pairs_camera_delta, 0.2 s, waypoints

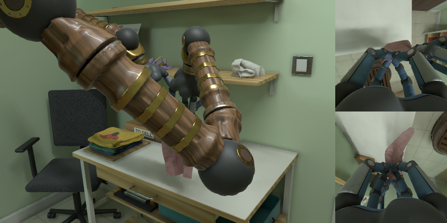R 65 2 1019, -6 74 67, -98 8 -17, 6, tips 0 -14 175, 10 1 173, 1 12 174, -10 -4 174. L -6 -14 1070, 48 84 27, 87 -48 -7, 5, tips 0 13 175, 10 3 173, -2 -12 174, -12 0 175. Base. Camera 617, -4 -96 -28

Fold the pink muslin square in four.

R: position x=+0 y=+0 z=+3 rotation rx=-0.2 ry=+0.0 rz=-0.1 grip=-6 thumb thumb_x=+0 thumb_y=+14 thumb_z=-9 index index_x=-23 index_y=-1 index_z=-16 middle middle_x=-1 middle_y=-23 middle_z=-16 ring ring_x=+22 ring_y=+3 ring_z=-16 | L: position x=+0 y=+0 z=+3 rotation rx=-0.2 ry=+0.0 rz=+0.1 grip=-5 thumb thumb_x=+0 thumb_y=-15 thumb_z=-10 index index_x=-22 index_y=-4 index_z=-15 middle middle_x=+2 middle_y=+24 middle_z=-17 ring ring_x=+25 ring_y=+0 ring_z=-18 | base forward=-1 left=-2 turn_left=+0.0
